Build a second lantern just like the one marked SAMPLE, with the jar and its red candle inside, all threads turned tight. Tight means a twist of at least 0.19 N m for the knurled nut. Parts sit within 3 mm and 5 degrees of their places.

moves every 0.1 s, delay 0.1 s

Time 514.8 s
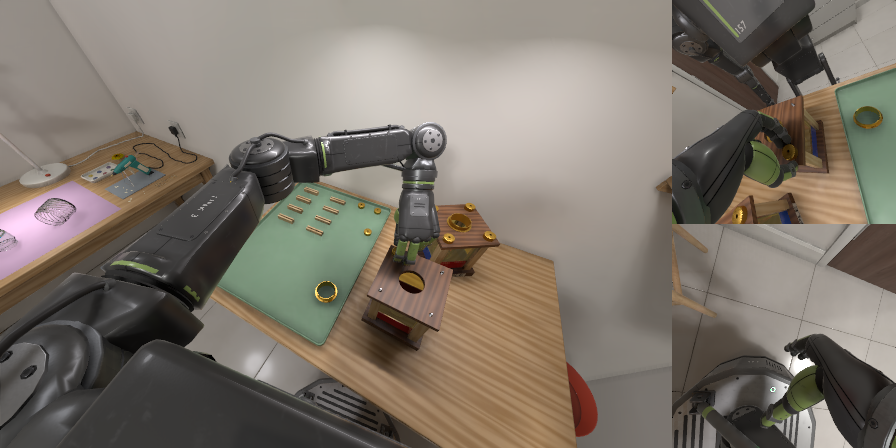C548 R571745184464576554550565443096t515488623i521606624m504606625r487607622l472604602e561619169 L540602320500600500507500600029t517475624i524431625m506431625r490459559l478459554e475555327 E519548

L499500500500486500500t499501500r500500504l500500502
L498500500500477500500r500500502l500500502
L498499500500470500500r500500502e470499505
L498499500500472500500
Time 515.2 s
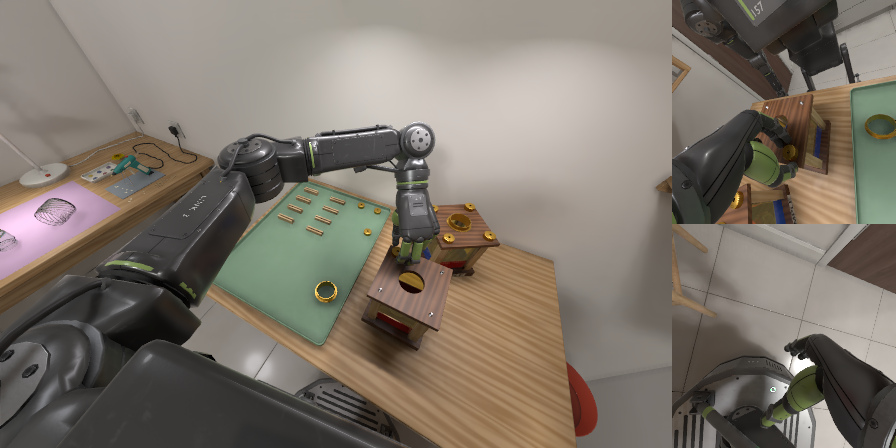C548 R571745184464576554550565443096t515488623i521606624m504606625r487607622l472604602e561619169 L540602320500600500482500598031t515476624i524430626m506430626r490459564l478460557e469556328 E519548

L499499499500480500500r500500501l501500502
L499499499500488499500r500500501
hold
hold
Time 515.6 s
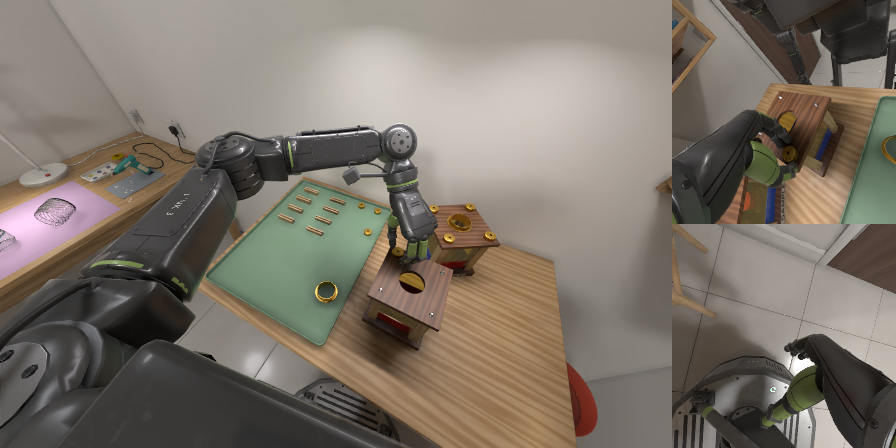C548 R571745184464576554550565443096t515488623i521606624m504606625r487607622l472604602e561619169 L540602319500600500456500590031t515476624i524430626m506430626r490460566l479460559e461556329 E519548

L500500500
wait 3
L498499500
L497499500t500495500i500506500m500506500
L497499500t500490500
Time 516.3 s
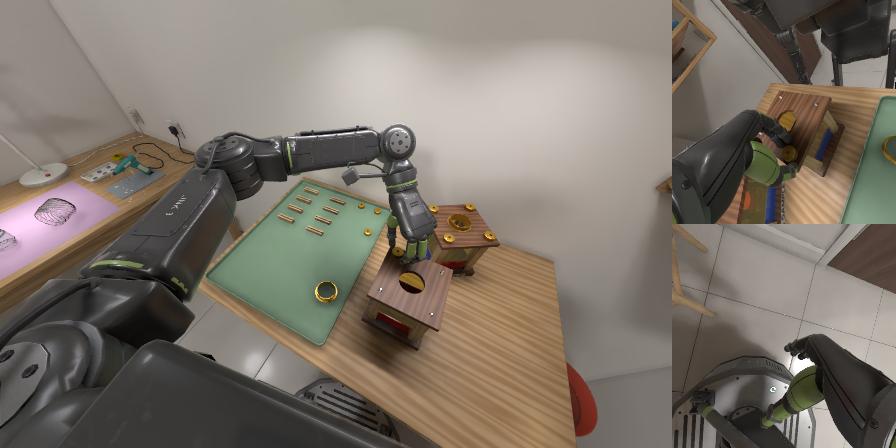C548 R571745184464576554550565443096t515488623i521606624m504606625r487607622l472604602e561619169 L540602319500600500457500590031t515476624i524430626m506431626r490460566l479460559e460556329 E519548

Lt500493500i500506499m500506499
Lt500499500i500505500m500505500
Lt501486495i499509497m500508496r500500499l500500499
Lt503469487i498516494m500515493r500500497l500500497
L499500500500501500500t505459479i497520491m499520489
L499499500500506500500r500500497
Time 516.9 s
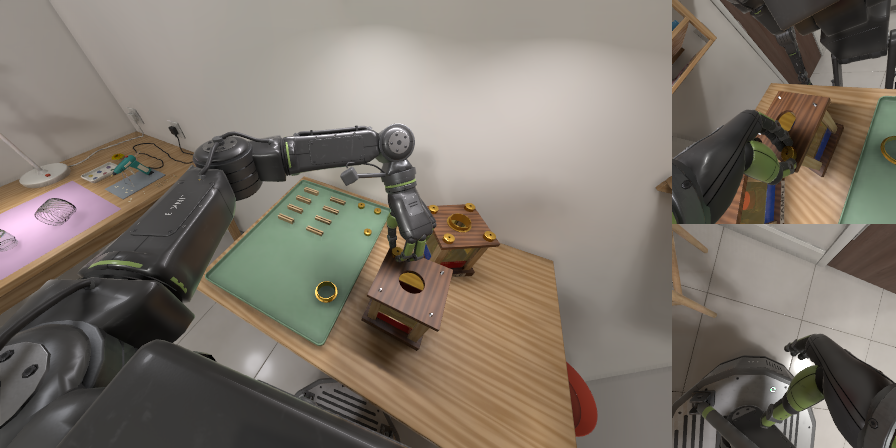C548 R571745184464576554550565443096t515488623i521606624m504606625r487607622l472604602e561619169 L539602319500600500457500590017t516470624i524438625m506438625r490460565l479460558e459556329 E519548

L499499500500511500500t505460479i496521492m499520490r500500497l501499498
L500499500500513500500t504462481i495519493l501499498
L501499499500514500500t504464482i495517493r500500497l501499498
L501499499500514500500t502468485i495516493m505515492r500499497l500500498e515496498
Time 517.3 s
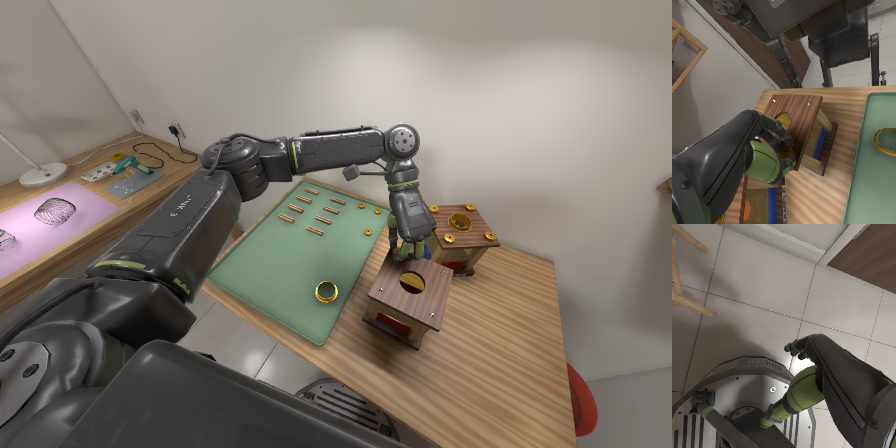C548 R571745184464576554550565443096t515488623i521606624m504606625r487607622l472604602e561619169 L539602320500600500469500595012t516467623i525440625m500440624r490460561l479460555e463557329 E519548

L500499499500514500500t501472488i498516494m506513494l500500498
L500499499500514500500t499476491i498513495m505511495r500499497l500500498
L498499499500514500500t495478491m503510495l500499498
L497499499501514500500t493478492m502509496r500499498
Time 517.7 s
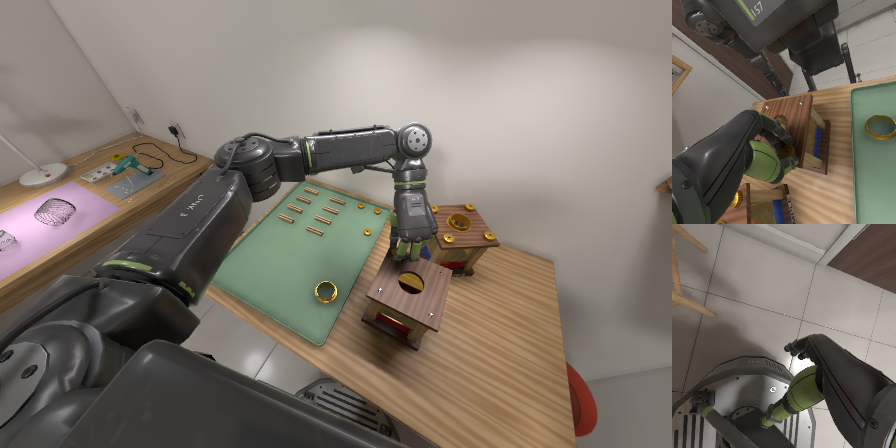C548 R571746184464576554550565443096t515488623i521606624m504606625r487607622l472604602e560619169 L539602320500600499489501599015t521468624i525437625m504440625r490459558l479459553e469556328 E519548

L497499499501513500500t494480493i497514496m502507497l500499499
L498499499500509501500t494479492i497517494r500499499
hold
hold
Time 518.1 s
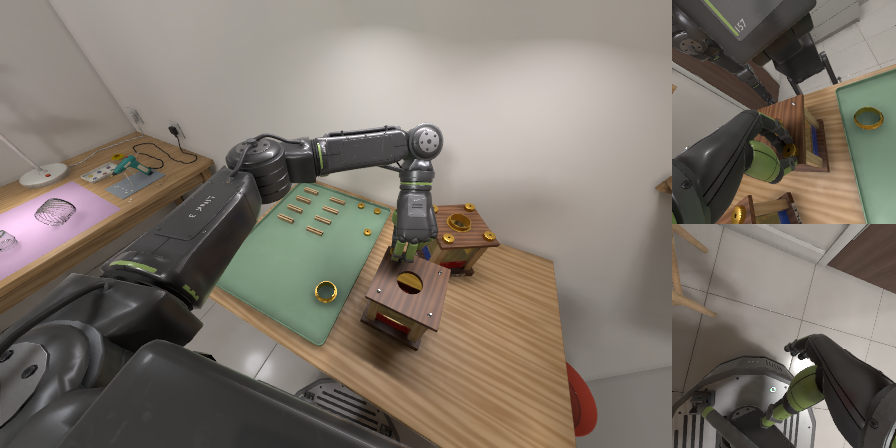C548 R571746184464576554550565443096t515488623i521606624m504606625r487607622l472604602e560619169 L539602320500600500506500600015t519468624i525435626m505441624r490458556l478458551e473556327 E519548

hold
Lt493478491i496518494r500499499
Lt496489497i498509498m501503499
Lt501500500i500501500m500500501r500501500
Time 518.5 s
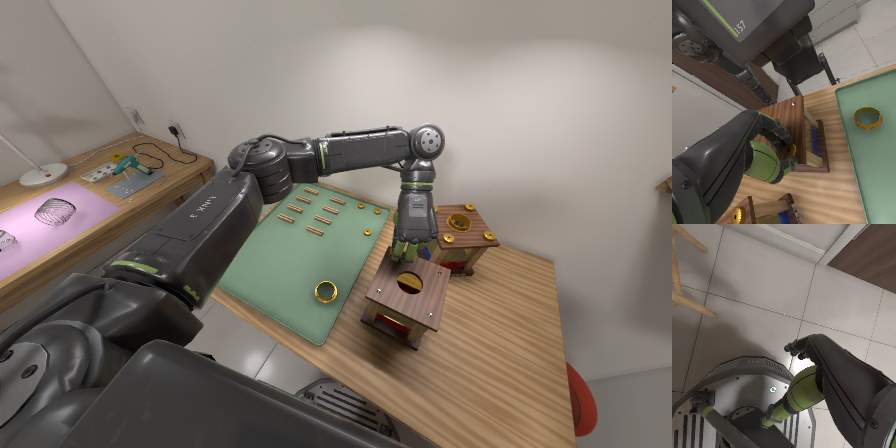C548 R571746184464576554550565443096t515488623i521606624m504606625r487607622l472604602e560619169 L539602319500600500507500600015t519468624i525435626m505441624r490457556l478458551e474556327 E519548

Lt505503500i500498500m500497500r500501500
Lt504504500i500496500m499495500
Lt502506500i499493500m500490500r500501502l500501501
Lt499507500i499496499m500490500r500501503l500500503
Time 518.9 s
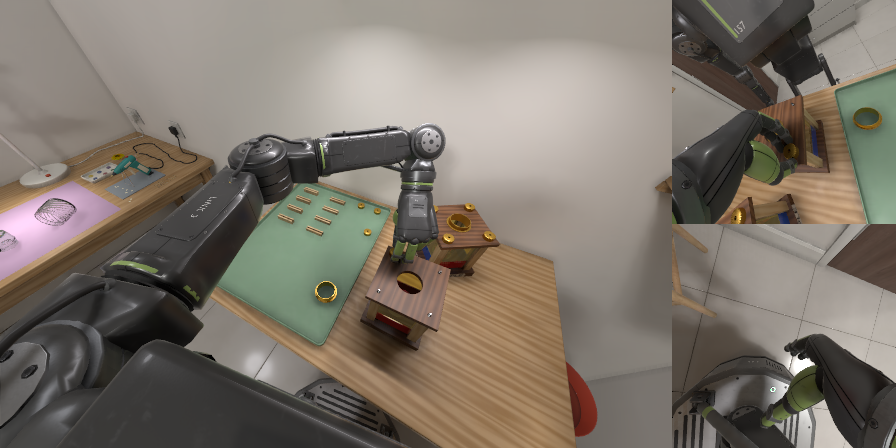C548 R571746184464576554550565443096t515488623i521606624m504606625r487607622l472604602e561619170 L539602319499600500507500600020t518471624i525433626m505439625r490458556l478458551e474556327 E519548

Lt498504500i499499499m501494500r500501507l500501503
Lt497501500m501498500l501502506
hold
Lr500501503l500500503
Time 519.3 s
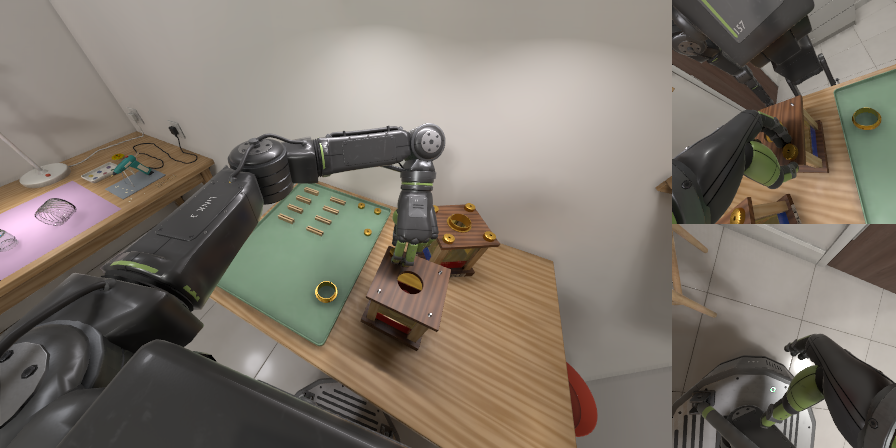C548 R571746184464576554550565443096t515488623i521606624m504606625r487607622l472604602e561619169 L539602319499600500507500600032t516477624i524430625m506430625r490459562l478460555e474556327 E519548

Lr500500502l500500502
Lr500500502
hold
L499499500500495499500
L499499500500487499500r500500501
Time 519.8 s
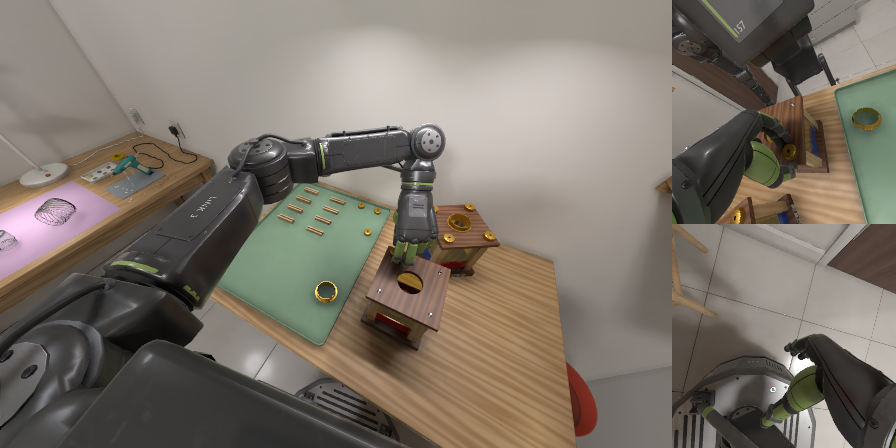C548 R571746184464576554550565443096t515488623i521606624m504606625r487607622l472604602e561619169 L539602319500600500506500600031t515476624i524430625m506430625r490460565l478461559e474556327 E519548

L498499500500478500500e479499504
L498499500500471500500
L498499500500472500500
L499500500500479500500
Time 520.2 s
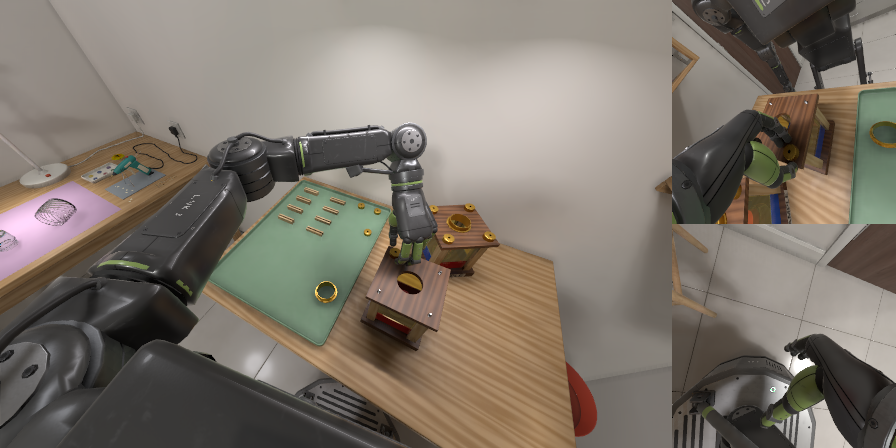C548 R571746184464576554550565443096t515488623i521606624m504606625r487607622l472604602e561619170 L539602319500600500472500596031t515476624i524430625m506430625r490460566l478461559e465556329 E519548

L500499500500487500500
L500499500
hold
hold
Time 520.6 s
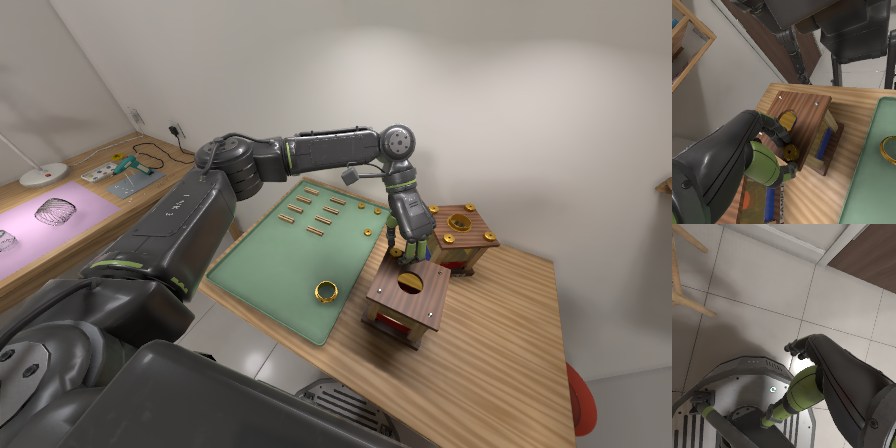C548 R571746184464576554550565443096t515488623i521606624m504606625r487607622l472604602e561619170 L539602320499600500456500590031t515476624i524430625m506430625r490460566l478461559e460557329 E519548

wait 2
L496499499
L494499499t500495500i499505500m500505500
Lt500497500i499502500m500501500
L498500500t501483496i499508498m500508498r500500498l501500499
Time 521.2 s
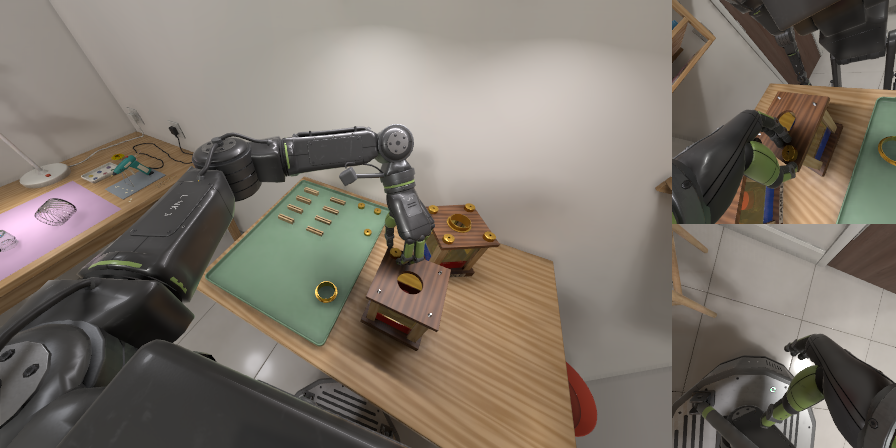C548 R571746184464576554550565443096t515488623i521606624m504606625r487607622l472604602e561619170 L538602319500600500457500590030t515475624i524431625m506431625r490460566l478461559e459557329 E519548

Lt500497500i500504500m500504500r499500500l500500501e499497500
Lt500504501
Lt500492498i500502500m500503499r499500500l500501500
Lt503474490i498510496m499511495r500500497l501500498
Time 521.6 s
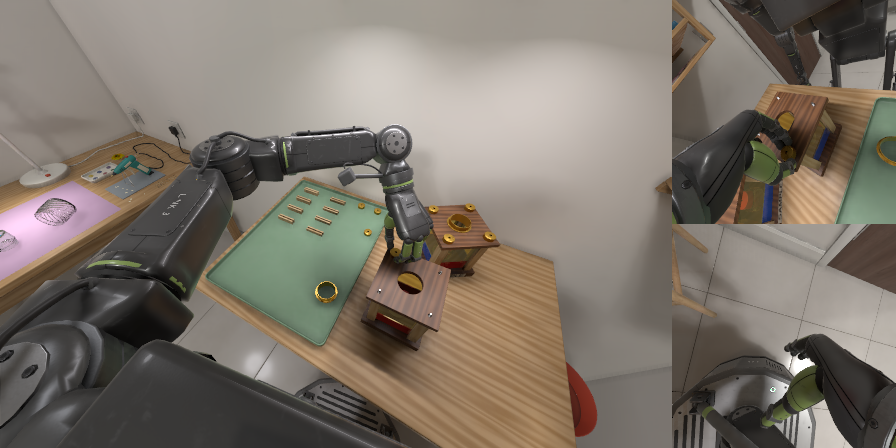C548 R571746184464576554550565443096t515488623i521606624m504606625r487607622l472604602e561619170 L538602319500600500457500590021t515471624i524436625m506435625r490460566l478461560e458556329 E519548

Lt504464484i498515494m499516492
Li498515494r501500497l501499497
L500499500500505500500t503466484i498517494m500518492r500500497
L500498499500511500500t503465483i497518493l501500498
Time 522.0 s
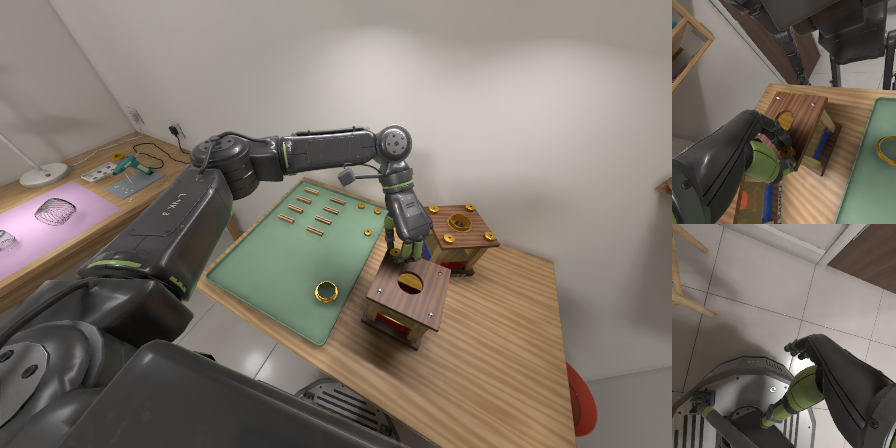C548 R571746184464576554550565443096t515488623i521606624m504606625r487607622l472604602e561619170 L538603319500600500457500590016t516468623i524437624m505436624r490460563l479460557e458556329 E519548

L500499499500514500500m500519491r500500497l500500498
L499499500500514500500t503462480i497518493m499520490l500500498
L499499500500514500500t502461480r500499497l500500498
L499499499500514500500t501462481r500499497l500499498
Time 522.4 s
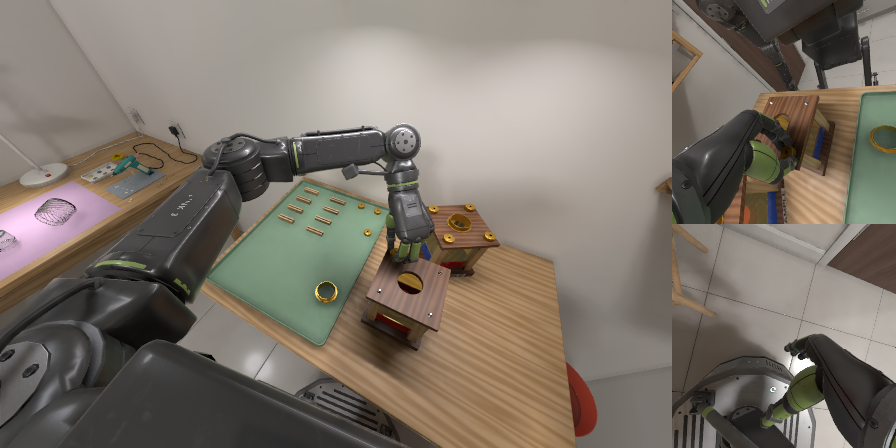C548 R571746184464576554550565443096t515488623i521606624m504606625r487607622l472604602e561619170 L538603319500600500474500597015t519467623i524438624m506437624r490460560l479460554e463557329 E519548

L499499499500514500500t500464481m501519491l500499498
L499499499500514500500t498465482i496517493m501518491r500499498l500499498e513496498
L499499499500514500500t496467484m501517492
L498499499500513500500t493469485i497516494m500515493r500499499l500499499
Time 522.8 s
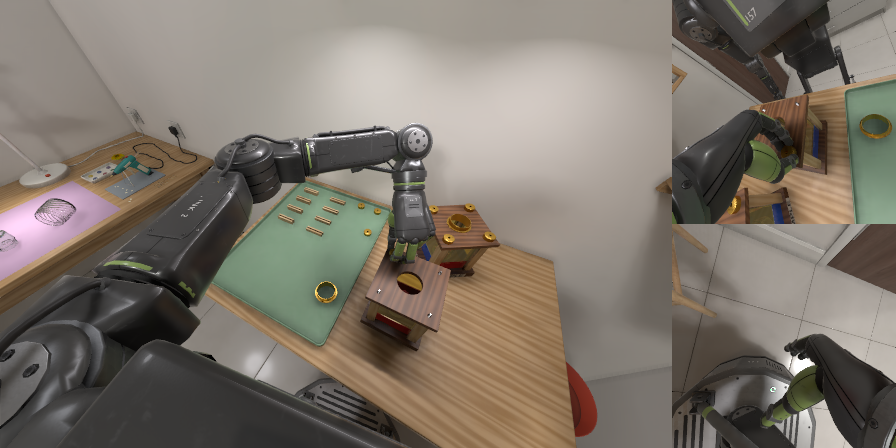C548 R571746184464576554550565443096t515488623i521606624m504606625r487607622l472604602e560619170 L538603319500600500494500600014t522467623i524438624m505438624r490459557l478459552e469556328 E519548

L498499499500509500500t492470486r499499499
L498499500t491470486r499498499
Lt490470486i498515494m501513493
Lt489471487m501513494
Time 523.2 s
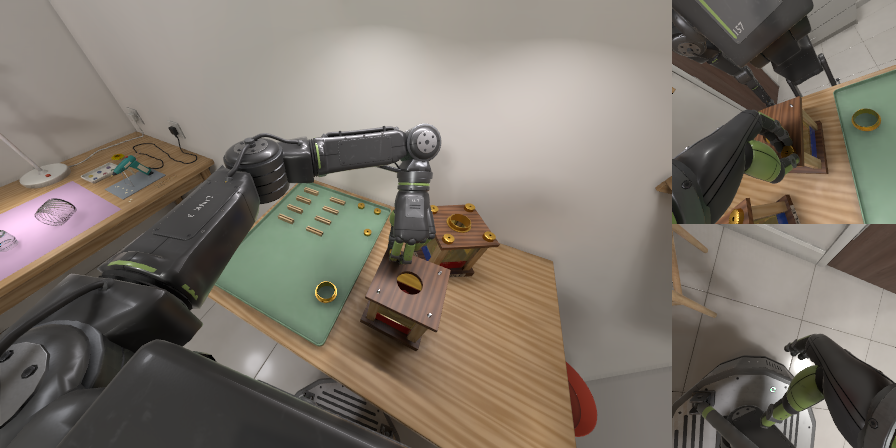C548 R571746184464576554550565443096t515488623i521606624m504606625r487607622l472604602e560619170 L538603319500600499507501600014t523467623i524437624m504439624r490458556l478458551e472556327 E519548

Lt496479491i498511496m501510495
Lt497492498i499504499m501504499
Lt500501500i500499500m500499500r500501500
Lt500503500i500497500m500497500
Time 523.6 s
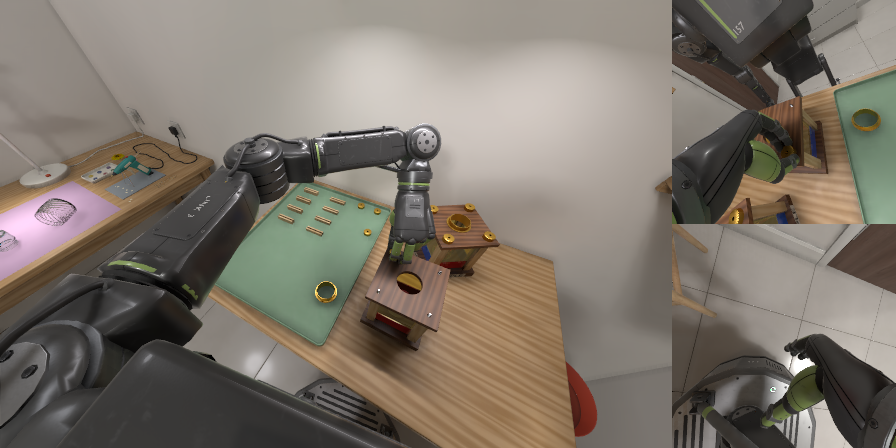C548 R571746184464576554550565443096t515488623i521606624m504606625r487607622l472604602e560619170 L538603319500600500507500600015t523467623i523437625m505438624r490457556l478458551e472556327 E519548

Lt500504500i500495500m499495500
Lt495508500i500493500m500493500r500500503l501502502
Lt493507501i500496501m501493501r500501503l500501503
Lt494504501m502497501r500502507l501502506
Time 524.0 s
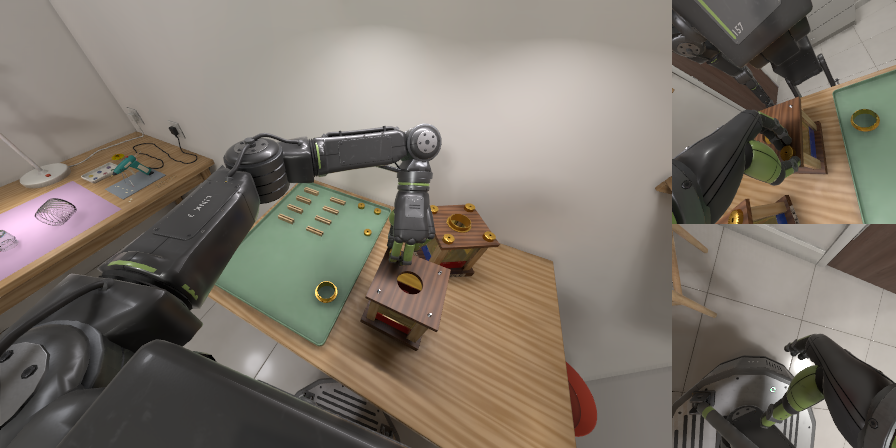C548 R571746184464576554550565443096t515488623i521606624m504606625r487607622l472604602e561619170 L538602319500600500507500600025t523472624i523432625m504433624r490458556l478459551e472556327 E519548

L499499500t496501501r500500504l500501504
Lr500500503
Lr500500502l500500502
Lr500500502
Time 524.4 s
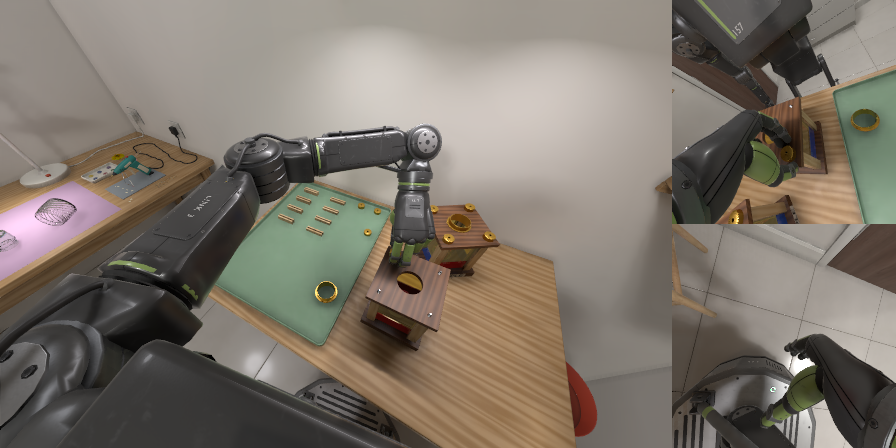C548 R571746184464576554550565443096t515488623i521606624m504606625r487607622l472604602e561619170 L538602319500600500507500600031t516476625i523430626m506430625r490459563l478461557e472556327 E519548

Lr500500502
L499499500500498500500r500500502l501500501
L499499500500491500500l501500501
L499500500500483500500
L499500500500474500500r500501501l500500501e475500504
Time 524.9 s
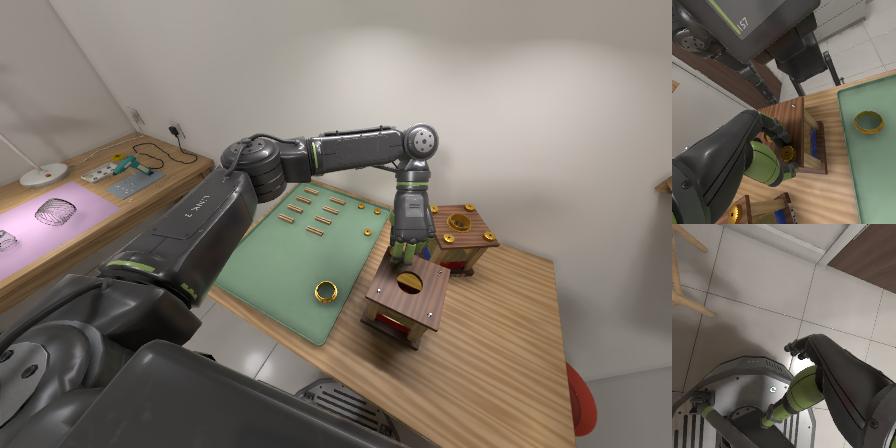C548 R571746184464576554550565443096t515488623i521606624m504606625r487607622l472604602e560619170 L538602319500600500498500600031t516476625i523430626m506430625r490459565l479461559e471556328 E519548

L499499500500470500500
L498499500500475500500
L499499500500483499500
L500499500500491499500
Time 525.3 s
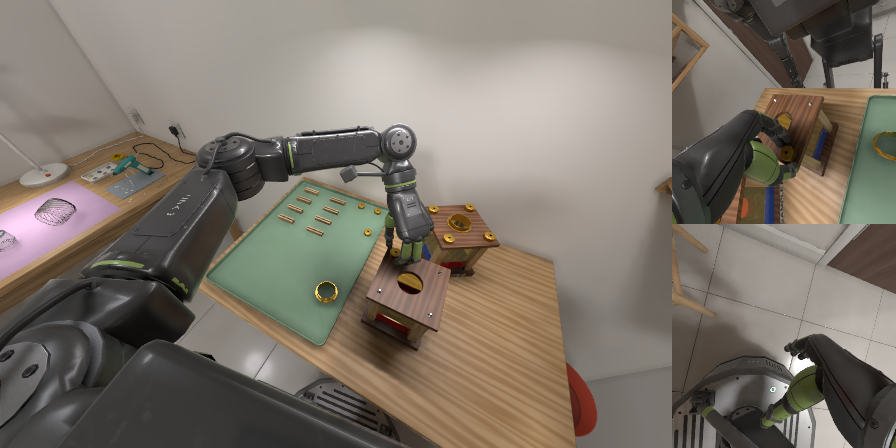C548 R571746184464576554550565443096t515488623i521606624m504606625r487607622l472604602e561619170 L538602319499600500461500592031t516476625i523430626m506430625r490460566l478461560e461556329 E519548

hold
hold
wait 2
L498500499
Lt499494500i500505500m500505500
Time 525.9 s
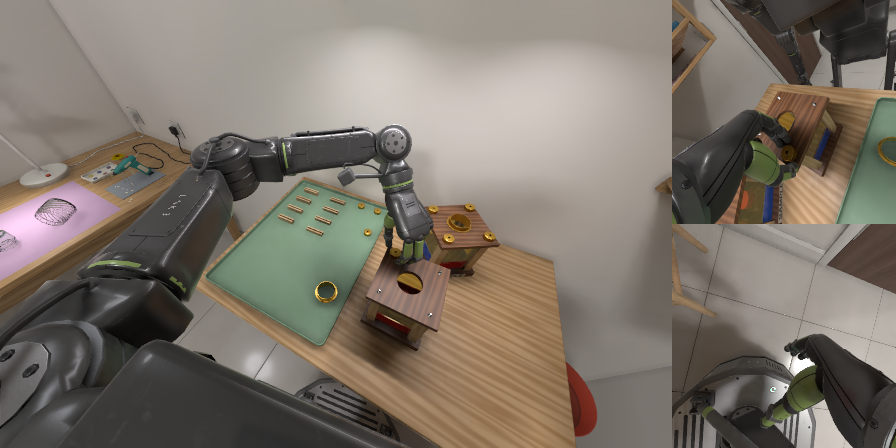C548 R571746184464576554550565443096t515488623i521606624m504606625r487607622l472604602e561619170 L538602319500600500456500590031t516476625i523430626m506430625r490460566l478461560e458557329 E519548

hold
L499499500t500494500i500506500m500505500
Lt500494500i500506500m500505500
Lt500498499i500501499m500501499
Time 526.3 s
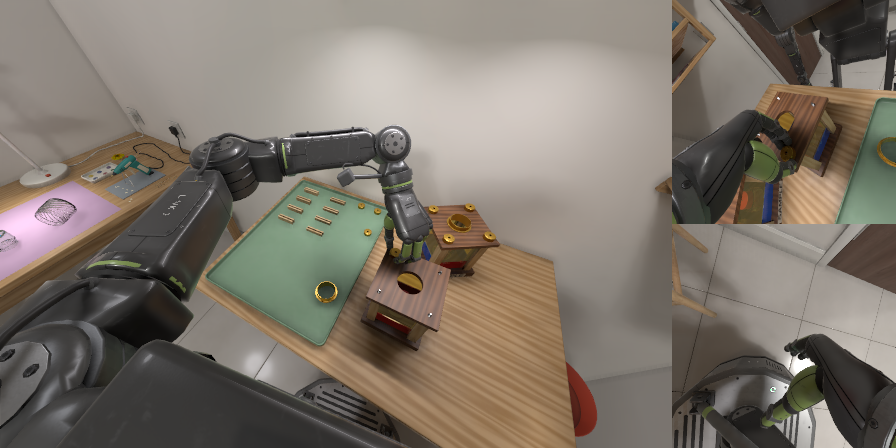C548 R571746184464576554550565443096t515488623i521606624m504606625r487607622l472604602e561619170 L538603319500600500456500590022t515471625i523435626m506434626r490460566l478461560e458557329 E519548

Lt502482494i499507497m500508496r500499498l500500499
L499499500500501500500t504468486i498514495m499515493r500500497l501500497
L499499500500506500500t505462481i497518493m499519491r500500497
L499499500500511500500t505460479i497520492m499521490r500500497
L500498499500513500500t504464482i497518493m500519491r500500497l501500498
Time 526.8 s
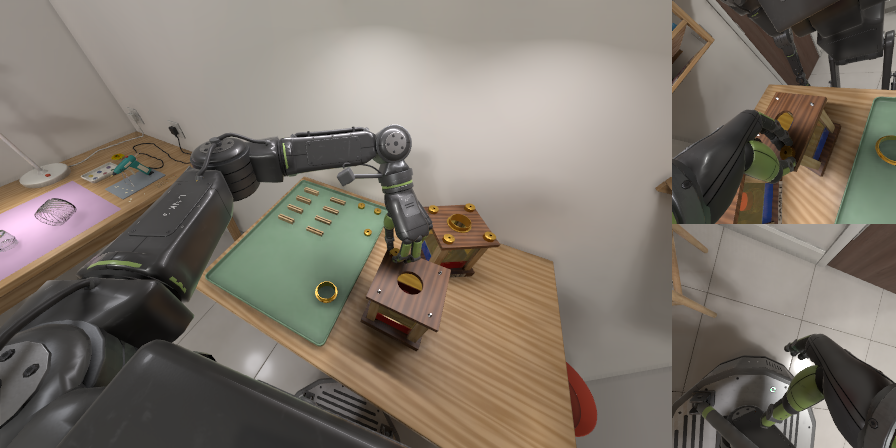C548 R571746184464576554550565443096t515488623i521606624m504606625r487607622l472604602e561619170 L538603319500600500460500592016t516467624i524438625m505436625r490460564l479461557e459557329 E519548

L500498499500514500500t502472488i498514495m501516493r500500497l501500498e514496499
L500498499500514500500t501473489i498512496m501515494r500500497l500500498
L499499499500514500500t499472487m500515493r500500497l500500498
L498499500500514500500t498470487i498513495l500500498
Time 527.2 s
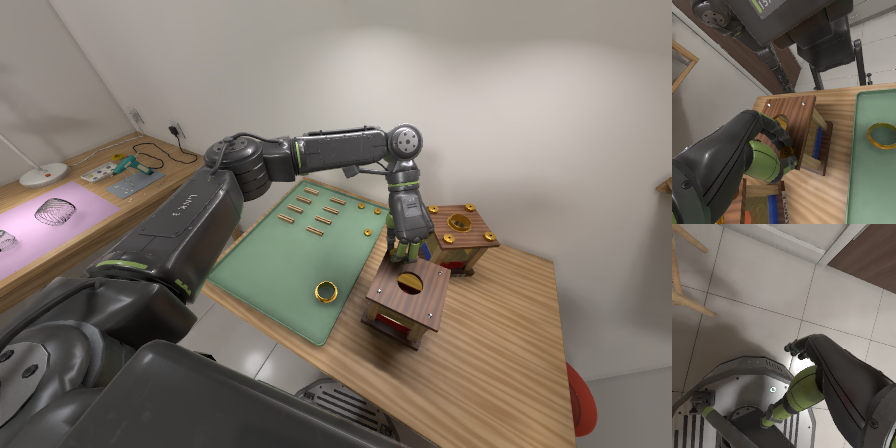C548 R571746184464576554550565443096t515488623i521606624m504606625r487607622l472604602e561619170 L538603319500600500479500598015t519467624i524438625m506437625r490460560l479461555e464556328 E519548

L498499500500514500500t497471487m500514494r500499498l500499498
L498498499501514500500t495473488i498513495m500513494r500499498l500499498
L498498499501513500500t496480492i498510497m500510496
L498499500500509500500t497493498i499503499m500503499r500501500l500501500
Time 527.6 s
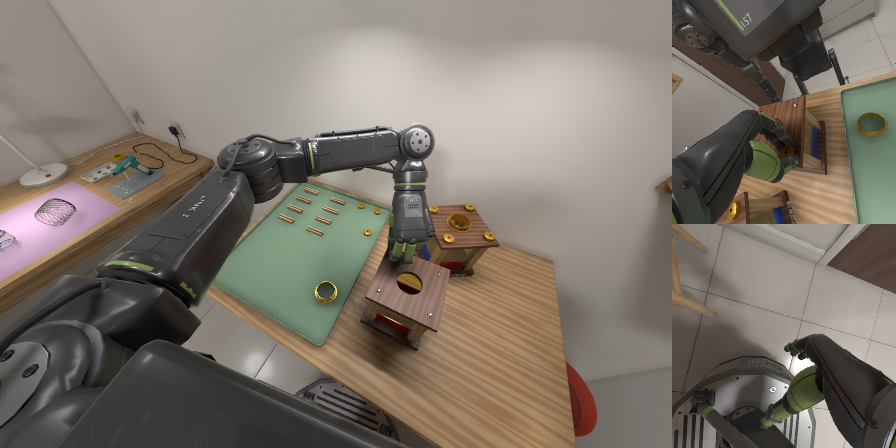C548 R571746184464576554550565443096t515488623i521606624m504606625r487607622l472604602e560619170 L537603319500600500500500600014t521467624i524438625m505437625r490459558l479460552e470556328 E519548

Lt499501500i500499500m500498500r500501501l500501501
Lt498503500i500497500m500496500
Lt498505500i500495500m500495500r500500501
L499499500t496508500i500493500m501493500r500500502l501500503
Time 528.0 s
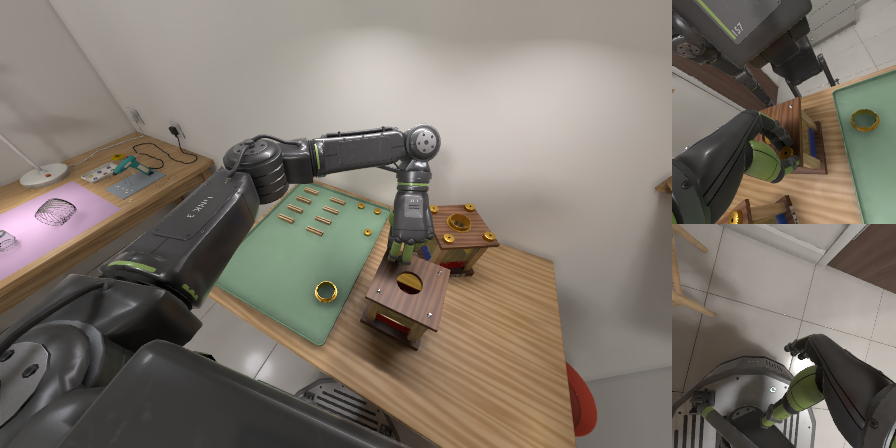C548 R571746184464576554550565443096t515488623i521606624m504606625r487607622l472604602e560619170 L537603319500600500507500600018t522469624i524436625m505435625r490460558l478460553e472556327 E519548

Lt495508500i500496500m501496500r500499505
Lt496504500i500498500m501499500l501501503
Lt497501500r500500503l500501503
Lr500500502
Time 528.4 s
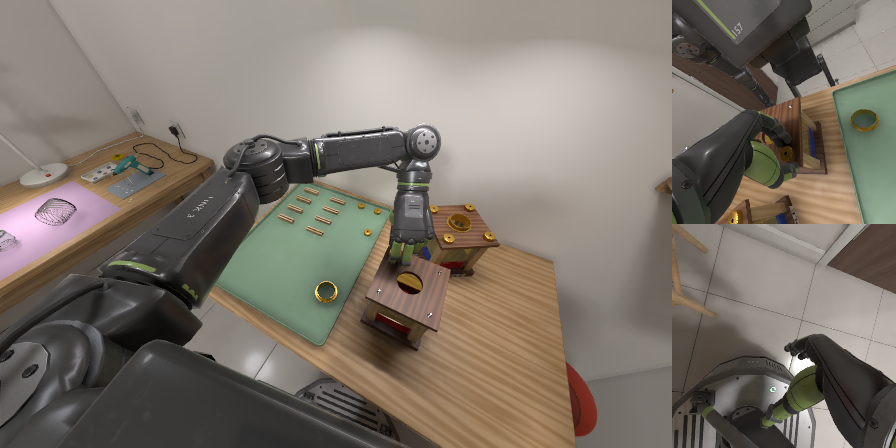C548 R571746184464576554550565443096t515488623i521606624m504606625r487607622l472604602e561619170 L537602319500600500507500600032t517477624i524431625m505430625r491460562l479461556e472556327 E519548

Lr500500502l500500502
hold
Lr499500502l500500501
L499497500t500502500i500497500m501497500l500500501
L499486501500498500500r500500501
L499475502500496500500e497485501
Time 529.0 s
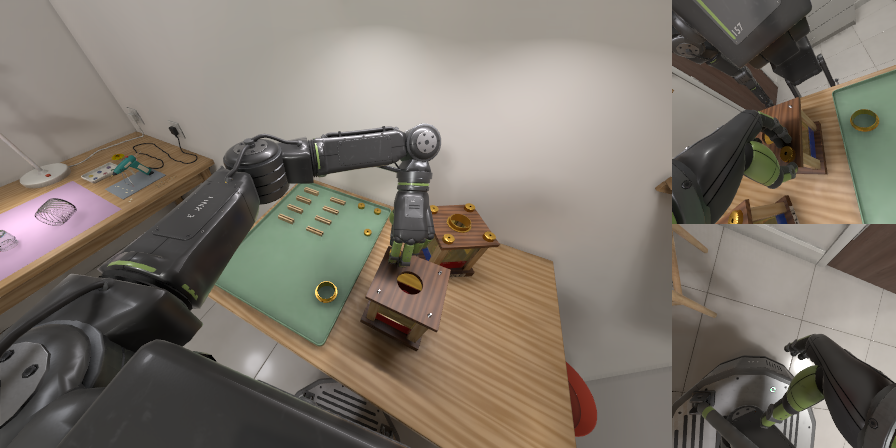C548 R571746184464576554550565443096t515488623i521606624m504606625r487607622l472604602e561619170 L537602319500600500507500600032t515477624i524430625m506430625r490460566l479462559e472556327 E519548

L499479506500490500500e493486501
L499488509500484500500
L499495511500481500500
L499496512500481500500
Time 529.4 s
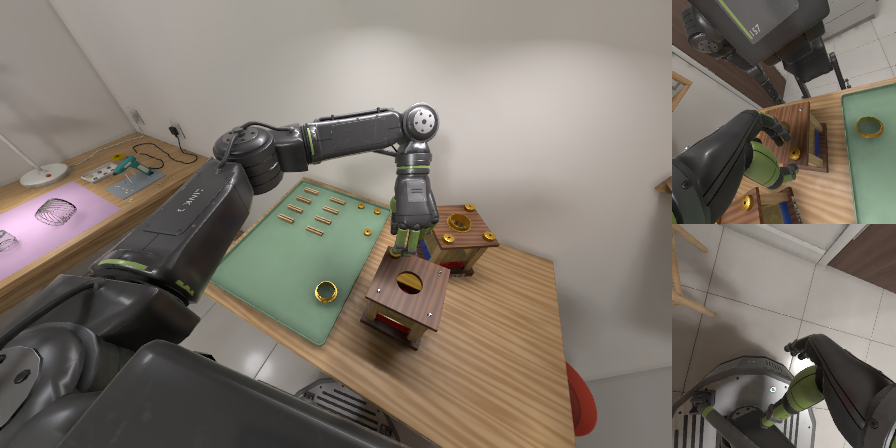C548 R571746184464576554550565443096t515488623i521606624m504606625r487607622l472604602e560619170 L537594322500600500493500600036t515479624i524428625m507428625r490460566l479462559e469552328 E519548

L499498511500481500500
L499499511500481500500
L499500511500481499500e484498502
L499501511500481499500
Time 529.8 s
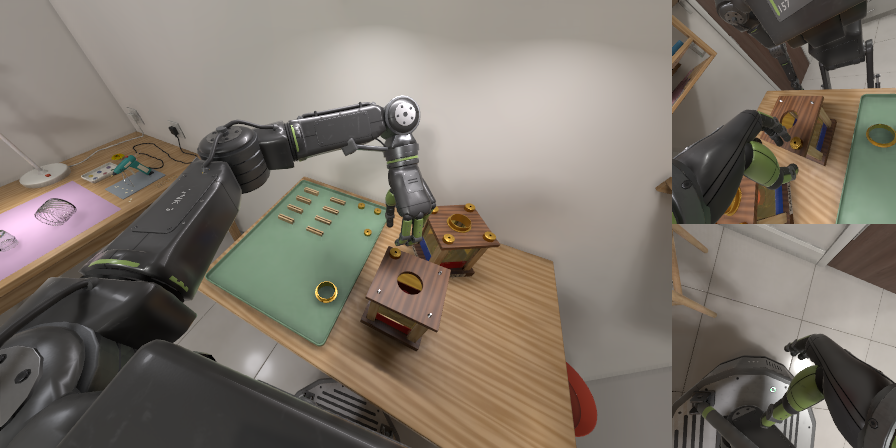C548 R571746184464576554550565443096t515488623i521606624m504606625r487607622l472604602e561619170 L538593327499600500464500593036t515479624i524428625m507428625r490460566l479462559e463552329 E519548

L498502511500481500500
L498504511500481500500
L499506511501481500500
L499506511500481500500
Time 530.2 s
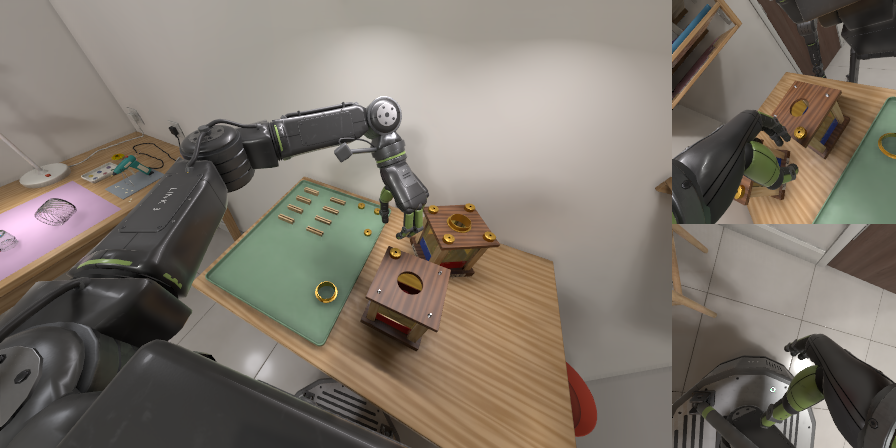C548 R571746184464576554550565443096t515488623i521606624m504606625r487607622l472604602e561619170 L537595332500600500439500579036t515479624i524428625m507428625r490460566l479462559e456552329 E519548

L498507511500481500500e485499499
L498508511500482500500
L498508512501482499500
L498509511500481500500
